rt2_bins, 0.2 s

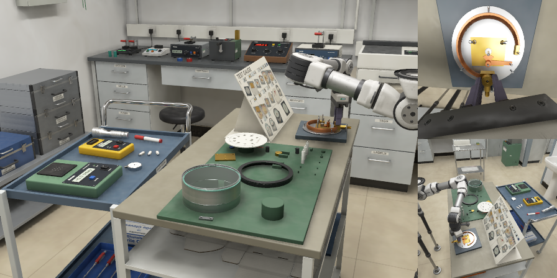R 485 -406 60, 0 1 -100, 30 -95 -1, 22. Base. Camera 341 1399 632, 34 -87 -35, -93 -36 -2

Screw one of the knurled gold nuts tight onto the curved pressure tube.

0 128 128 128 128 128 46 255 128 128 128
